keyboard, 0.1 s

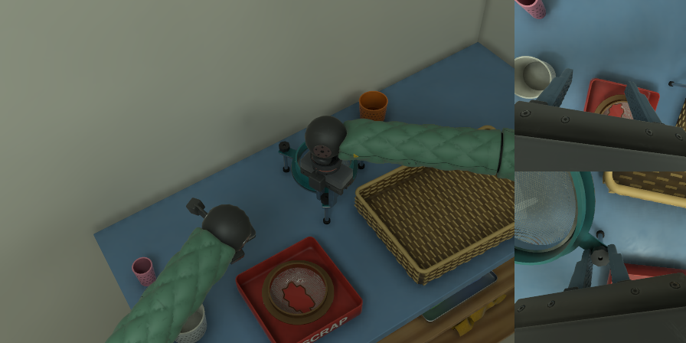R 52 1191 893, 0 100 0, 77 0 -64, 24. L -170 1119 722, -14 91 39, 85 -9 51, 80. Camera 1288, -7 77 64, 100 9 0

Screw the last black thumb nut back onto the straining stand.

R> w10 x24
